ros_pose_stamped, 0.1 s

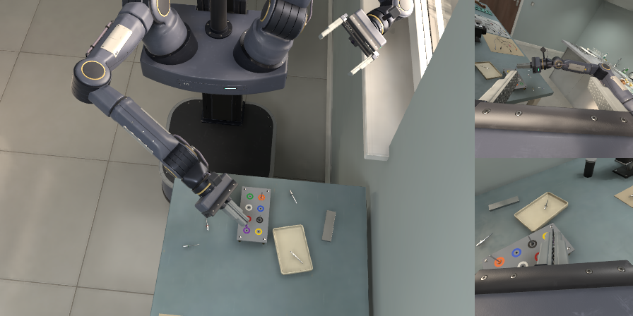R 650 142 72, 42 76 -50, 88 -48 1, 1. L 273 344 319, 73 -68 -7, -60 -69 41, 110. Camera 1257 160 1396, -51 -3 -86, -10 100 2
right_pose: {position: {x: 0.6497, y: 0.1416, z: 0.0723}, orientation: {x: -0.744, y: -0.441, z: -0.434, w: 0.253}}
right_gripper: {position: 0.0014}
left_pose: {position: {x: 0.2726, y: 0.3444, z: 0.3186}, orientation: {x: 0.722, y: -0.117, z: 0.569, w: 0.375}}
left_gripper: {position: 0.1100}

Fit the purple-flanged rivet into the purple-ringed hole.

right_pose: {position: {x: 0.6502, y: 0.1425, z: 0.0594}, orientation: {x: -0.745, y: -0.434, z: -0.437, w: 0.257}}
right_gripper: {position: 0.0043}
left_pose: {position: {x: 0.2725, y: 0.3445, z: 0.3186}, orientation: {x: 0.722, y: -0.118, z: 0.570, w: 0.375}}
